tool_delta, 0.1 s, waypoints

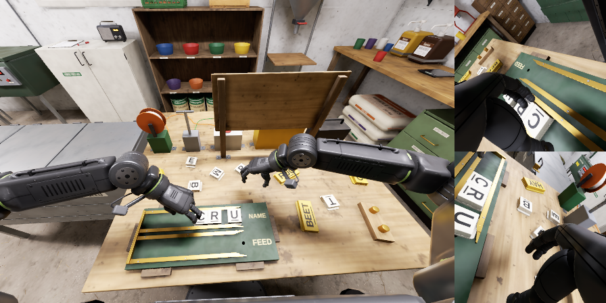R 96 455 287, 0 100 -2, -93 1 36, 56, tips 13 5 104, 20 74 105, 5 74 105, -8 34 55, -18 33 50. L -126 450 170, 0 100 1, -97 0 26, 56, tips 13 -5 104, 20 -74 105, 6 -74 105, -9 -34 56, -18 -33 50. Base. Camera 540, 0 72 69, 100 0 0

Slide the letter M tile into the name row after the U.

R480641512499499516501t500499500i500499500m500501500r500500500l500500500 L540589490500500525501t500500500i500500500m500499500r500500499l500500500 B500500500
